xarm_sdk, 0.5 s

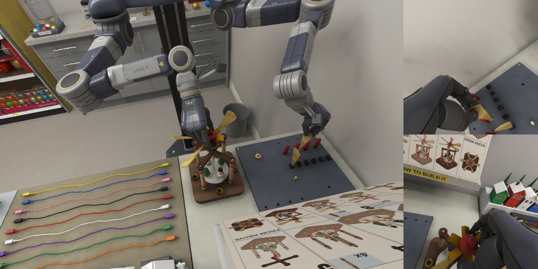R 502 41 245, 7 29 -95, 95 -31 -3, 33, tips 16 14 124, 15 80 125, 6 43 74, -10 41 66, -21 39 60. L 519 376 180, 0 0 -100, 0 -100 0, 0, tips 15 -41 124, 23 -54 126, 6 -54 125, -9 -41 57, -21 -40 52. Base. Camera 883 -16 708, -65 5 -76, 19 98 -9
right.set_servo_cartesian([501.5, 41.0, 244.8, -178.4, -17.4, 71.7])
right.set_gripper_position(290)
right.move_thumb(15.5, 13.8, 124.0)
right.move_index(15.0, 79.7, 125.4)
right.move_middle(5.9, 43.4, 74.0)
right.move_ring(-9.6, 40.7, 65.6)
right.move_little(-21.4, 39.2, 59.6)
left.set_servo_cartesian([518.5, 376.4, 180.1, 180.0, 0.0, -0.1])
left.set_gripper_position(0)
left.move_thumb(14.9, -40.6, 124.1)
left.move_index(23.1, -54.2, 125.6)
left.move_middle(5.9, -54.0, 125.2)
left.move_ring(-9.5, -40.9, 57.2)
left.move_little(-21.2, -40.5, 52.1)
base.move(0.0, 0.0, 0.0)

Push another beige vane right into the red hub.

right.set_servo_cartesian([502.5, 41.3, 245.2, -178.5, -16.7, 93.7])
right.move_thumb(14.6, 13.9, 125.0)
right.move_index(15.3, 78.9, 125.4)
right.move_middle(5.9, 43.5, 73.9)
right.move_little(-21.2, 38.5, 59.5)
left.set_servo_cartesian([486.9, 366.6, 221.6, 171.5, 1.3, 4.5])
left.move_thumb(16.1, -52.8, 119.5)
left.move_index(21.9, -47.9, 123.4)
left.move_middle(5.5, -48.2, 122.5)
left.move_ring(-10.1, -43.4, 55.7)
left.move_little(-21.2, -41.5, 51.3)
base.move(-0.2, -0.1, 0.0)
